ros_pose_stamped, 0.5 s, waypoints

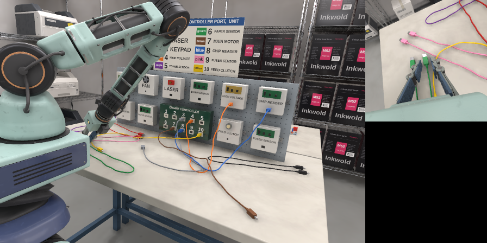R 376 257 27, 13 70 -70, 98 -19 0, 29. Base. Camera -257 -544 369, 85 46 -24, 49 -87 7
pose: {position: {x: 0.3756, y: 0.2565, z: 0.0266}, orientation: {x: -0.711, y: -0.587, z: -0.298, w: 0.247}}
gripper: {position: 0.0291}
base: {forward: 0.0000, left: 0.0000, turn_left: 0.000}

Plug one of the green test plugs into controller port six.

pose: {position: {x: 0.3769, y: 0.2622, z: 0.0255}, orientation: {x: -0.712, y: -0.587, z: -0.295, w: 0.247}}
base: {forward: 0.0000, left: -0.0001, turn_left: 0.000}
